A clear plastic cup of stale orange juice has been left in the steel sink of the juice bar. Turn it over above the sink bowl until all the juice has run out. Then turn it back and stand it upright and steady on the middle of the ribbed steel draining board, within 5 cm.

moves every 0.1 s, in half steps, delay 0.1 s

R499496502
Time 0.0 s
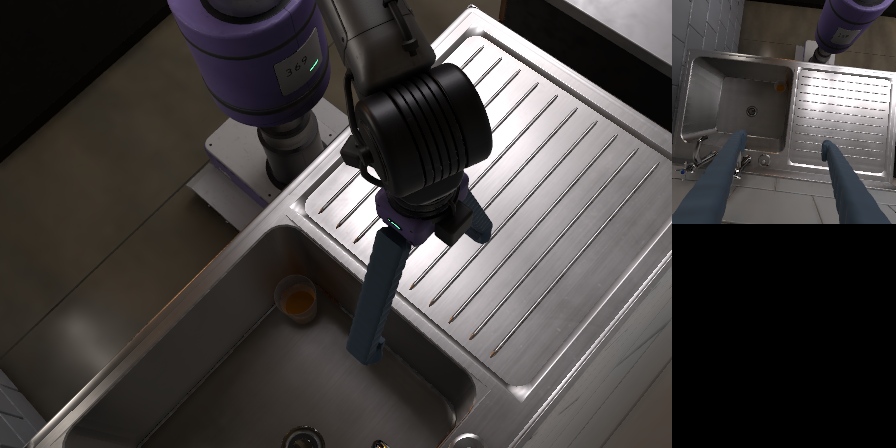C567 R503742324500600501568499573190e458621422

R493502501
R482512500500500500484
R464530501502502501500
R447546504504504500482
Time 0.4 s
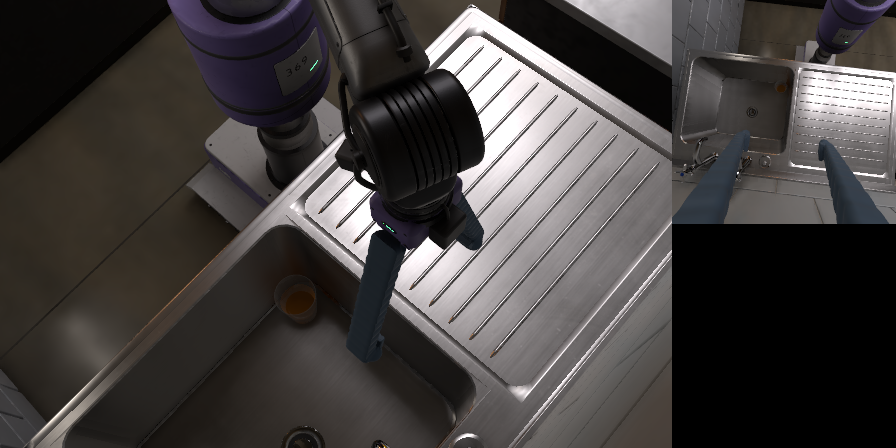C567 R500745324500600501568499573174e457620421

R435562503509510500500
R425572505516518503482
R423580504519524507500
R427584505523526508483
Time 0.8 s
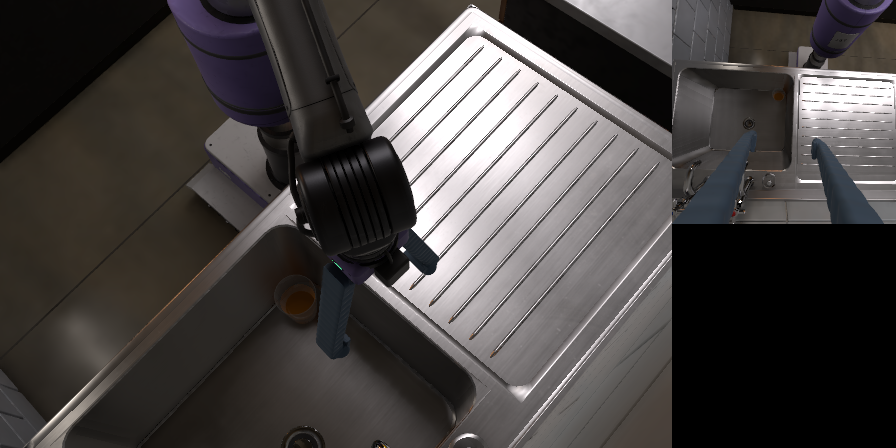C567 R486759324500600510575494565141e453623415

R430584509523524508500
R430586507522524510483
R434586509520524509500
R438588511519524511485
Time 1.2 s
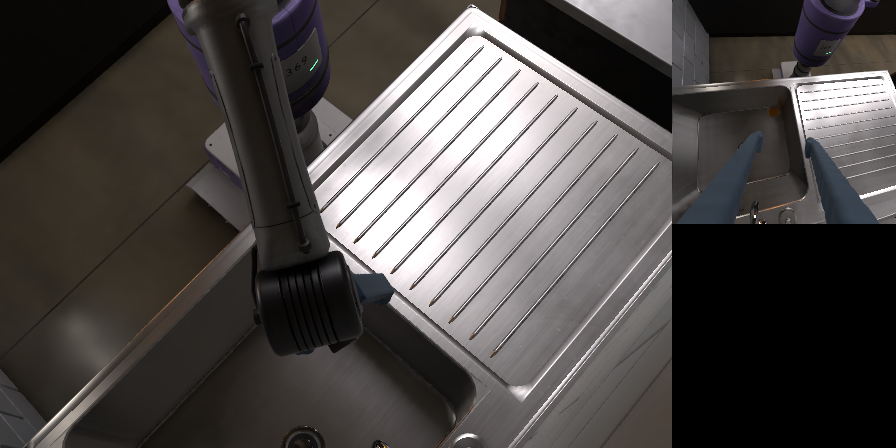C567 R471778326497596527587489548109e450636398

R438590515521522512500
R444592516520522514500
R448594517519522516500
R450594521517522515500
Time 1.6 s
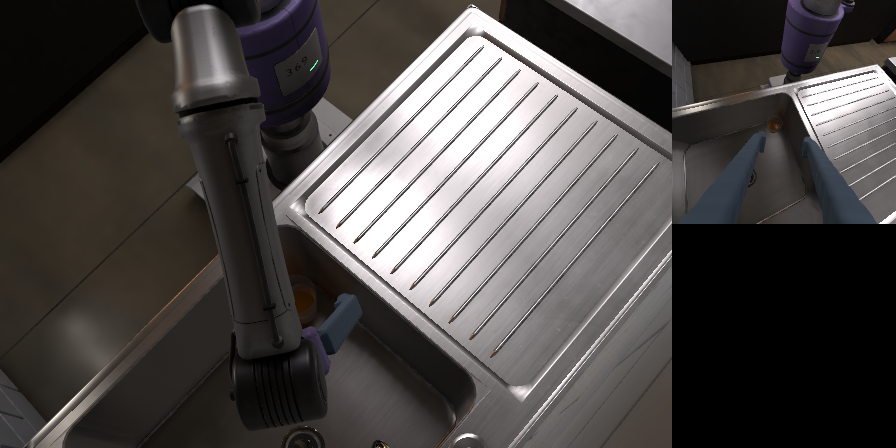C567 R459798328495590543595490531095e446652382

R454596523517520515500
R458598524517518515500
R463600527514514513500
R469600529509510509500
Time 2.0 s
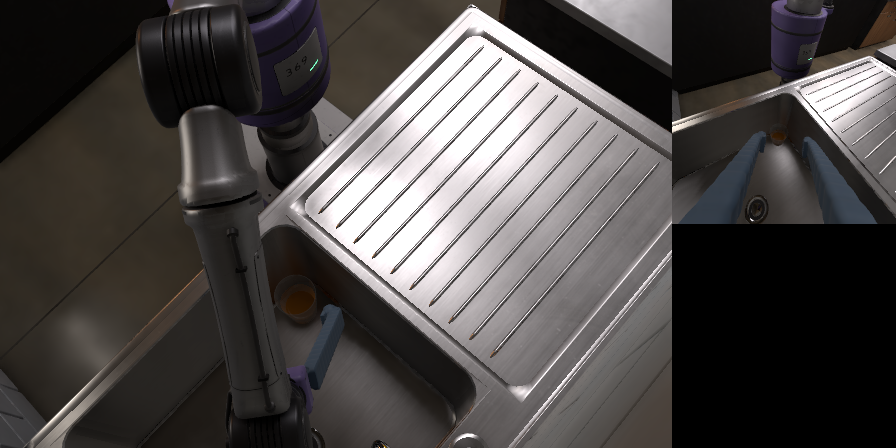C567 R449820333494583556599497516095e443673368

R474594532
R480590533499502502500
R486578531
R491564524
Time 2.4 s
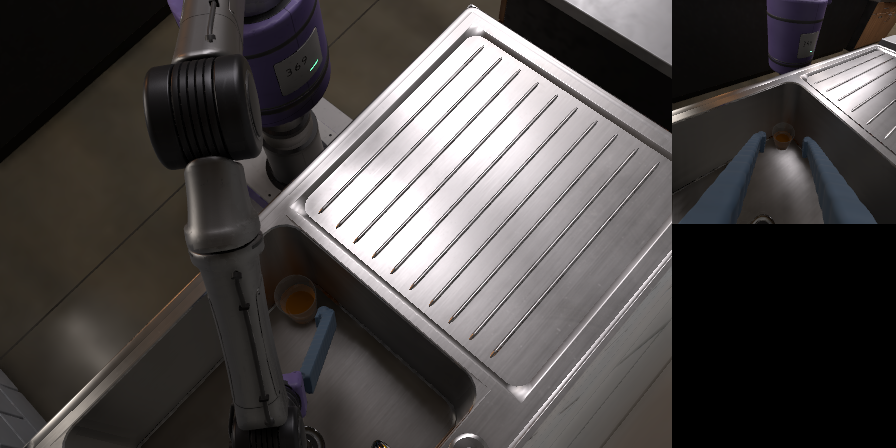C567 R444841340493580559599500512095e441686362

R493546519
R496530514
R498514508
hold
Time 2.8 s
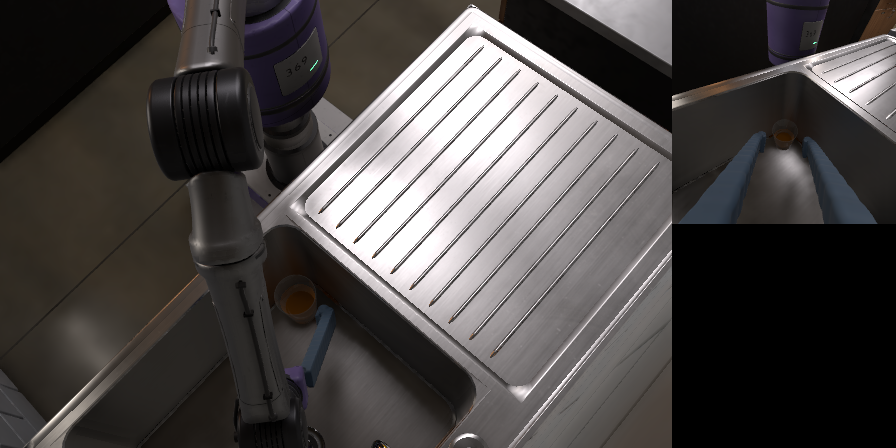C567 R443851344493581559599500512095e441690360

hold
hold
hold
hold
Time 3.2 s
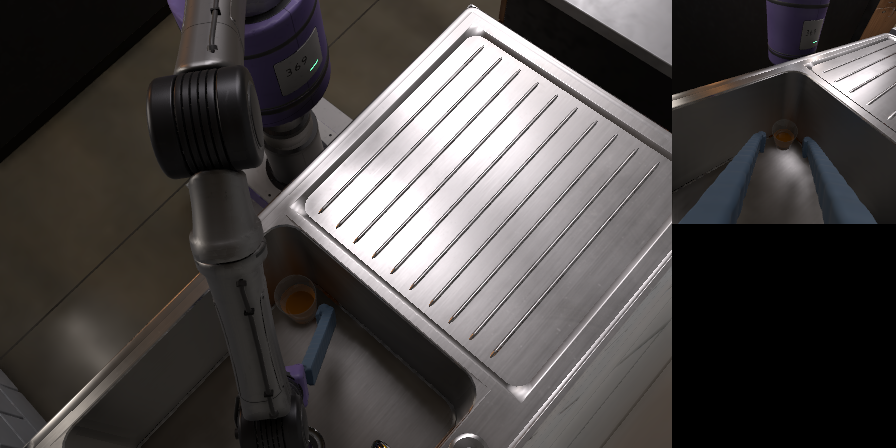C567 R443851344493581558599500512095e441690360

hold
R497494501
hold
hold
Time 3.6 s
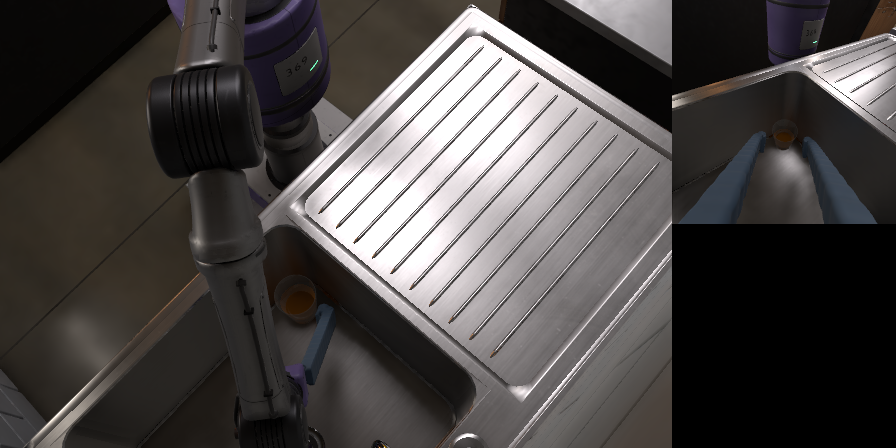C567 R443851344493581558599500512095e441689360

hold
R497504505
R497512512
R497526521
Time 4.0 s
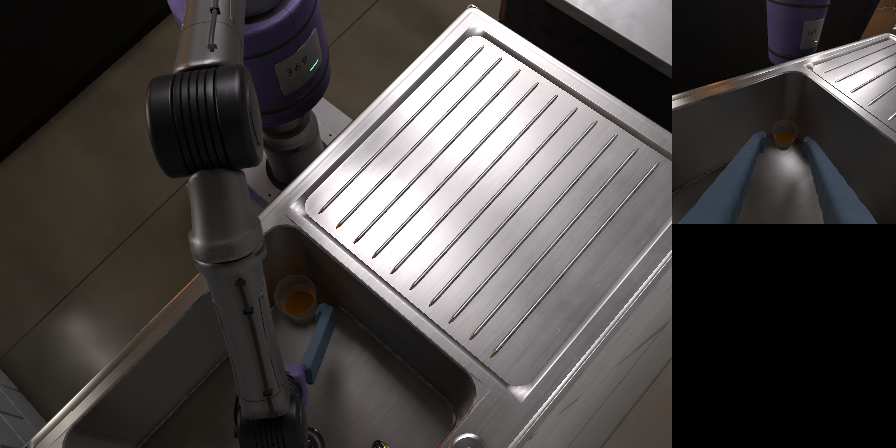C567 R443852345493581558599500512095e441689360

R495538529
R494550537
R494556541
R494554541
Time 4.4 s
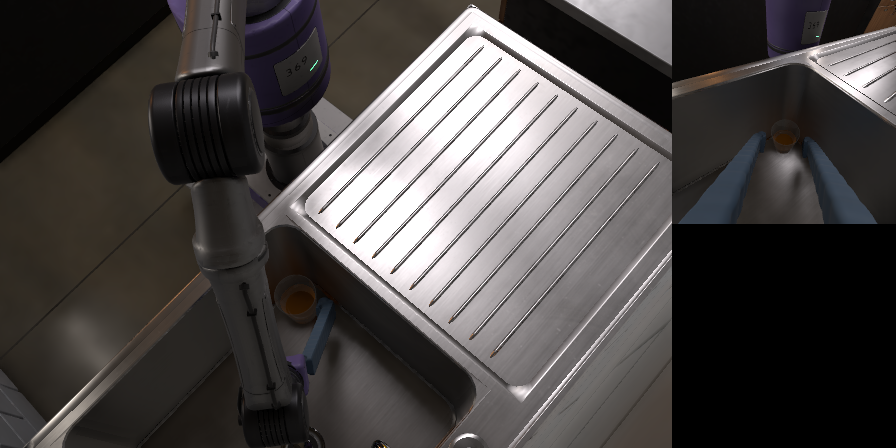C567 R442861351493581559599500512095e441692360

R495546535
R495536529
R497530525
R498520519
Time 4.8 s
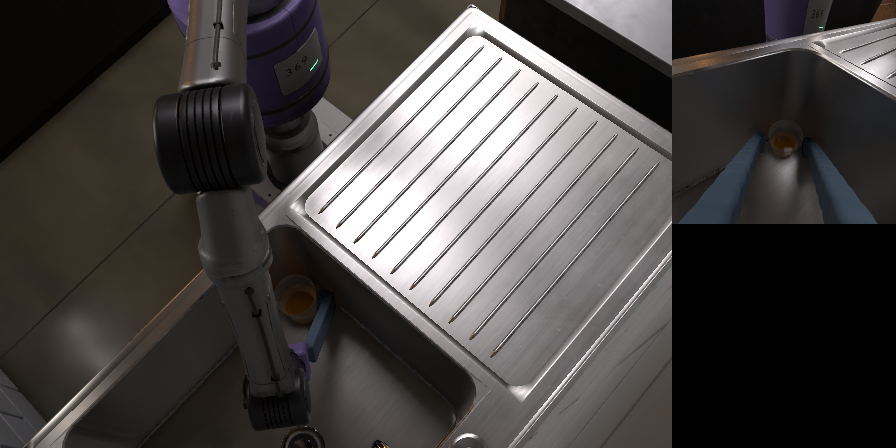C567 R441871358493581559599500512095e441696358

R499512513
hold
hold
hold
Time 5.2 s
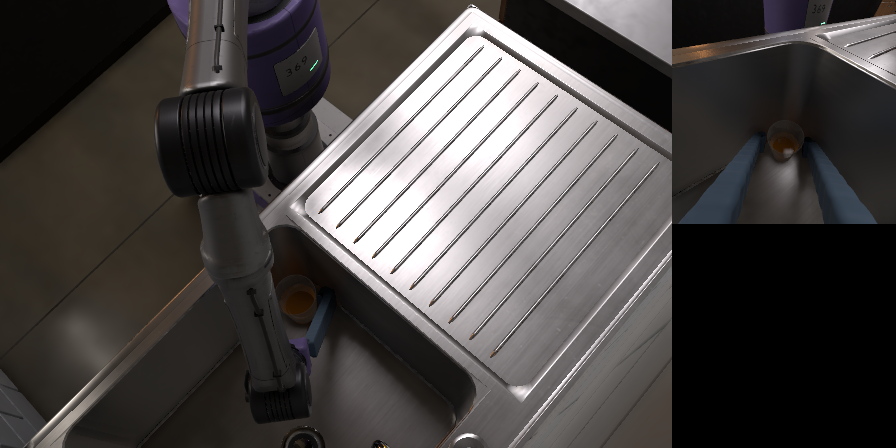C567 R441874360493581558599500512095e441697358

R499498502500498500483
hold
hold
hold
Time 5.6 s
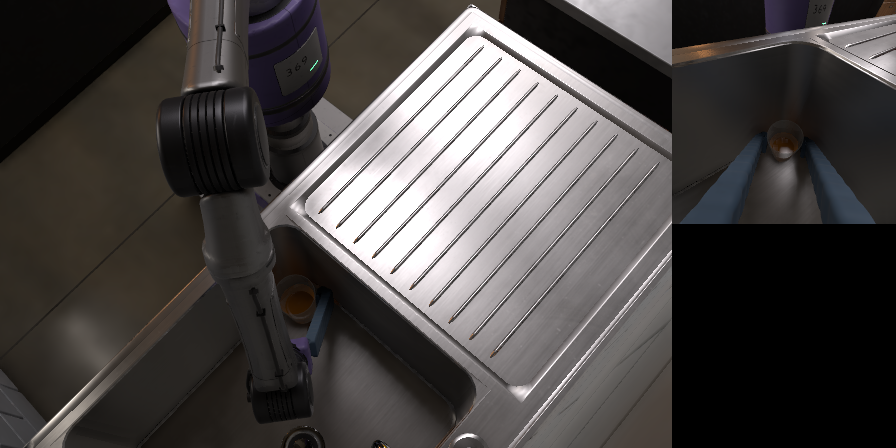C567 R441874360492581558599500513083e441697358

hold
hold
R498488499500500500495
R499474497
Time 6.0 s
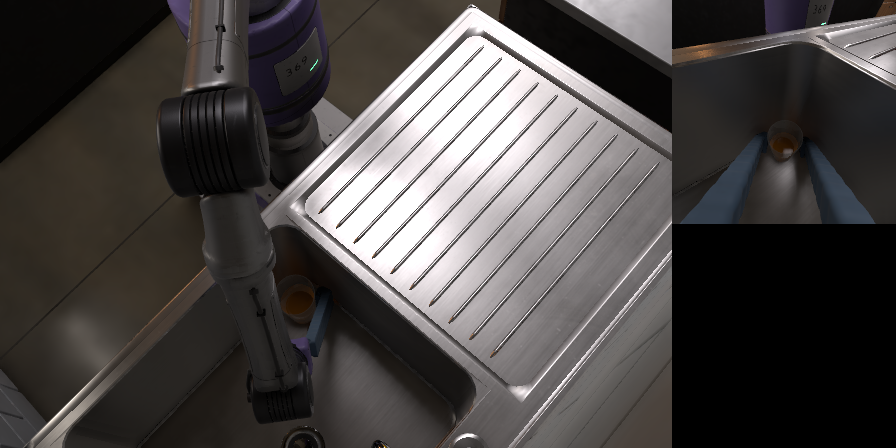C567 R441874360492581558599500513081e441697358

R503456493
R509442486
R516428475501502498500
R525420461501506498500
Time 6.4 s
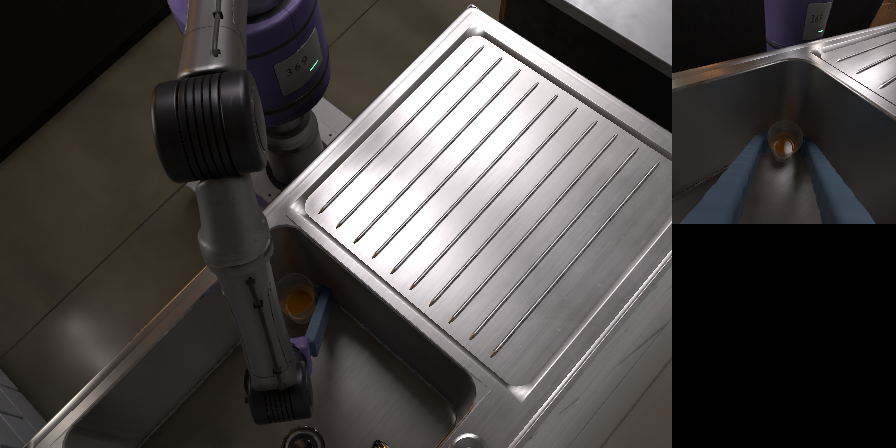C567 R442864358492581558599500512081e442691360

R530420450502516501500
R534428447502526501500
R535436444501534498500
R536440442501536498500
